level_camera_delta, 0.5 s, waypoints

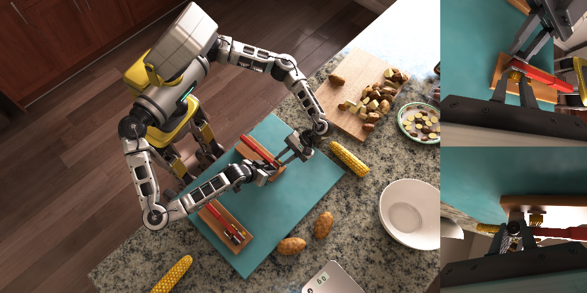R 146 1117 444, 65 68 34, -66 28 70, 25. L 191 1119 485, -67 67 -31, -65 -34 68, 23. Base. Camera 1191, -4 90 44, 100 4 0

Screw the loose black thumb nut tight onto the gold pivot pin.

R502500499572500569475 L500501501424500429478 B500500500
